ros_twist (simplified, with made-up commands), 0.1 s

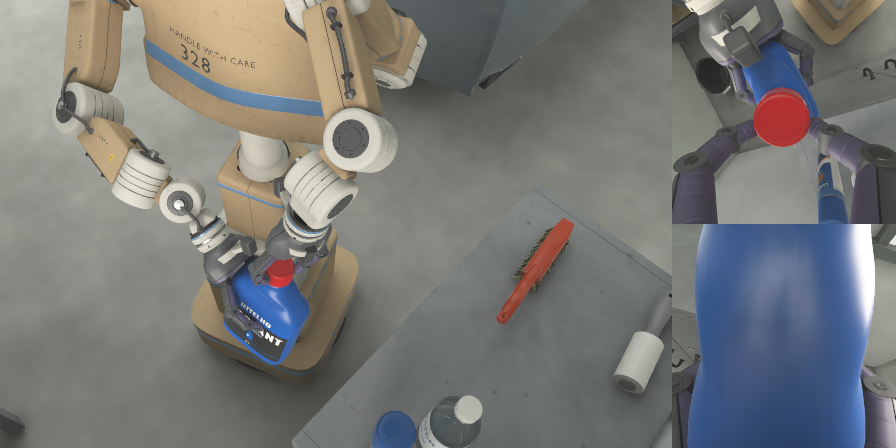R 437 238 212, 30 75 -59, 96 -23 19, 59, tips 0 -43 146, 0 32 146. L 419 261 346, 9 -20 -98, -73 65 -20, 38, tips 0 26 145, 0 -28 146. Camera 752 446 1137, -48 -16 -86, -38 92 5

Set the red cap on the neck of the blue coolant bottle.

right_twist: {linear: {x: -0.001, y: 0.010, z: 0.033}, angular: {x: 0.00, y: 0.00, z: 0.00}}
right_gripper: {position: 0.044}
right_thumb: {thumb_x: 0.000, thumb_y: 0.000, thumb_z: 0.000}
right_index: {index_x: 0.000, index_y: 0.000, index_z: 0.000}
left_twist: {linear: {x: -0.006, y: 0.007, z: 0.037}, angular: {x: 0.00, y: 0.00, z: 0.00}}
left_gripper: {position: 0.043}
left_thumb: {thumb_x: 0.000, thumb_y: 0.024, thumb_z: 0.000}
left_index: {index_x: 0.000, index_y: -0.023, index_z: 0.002}
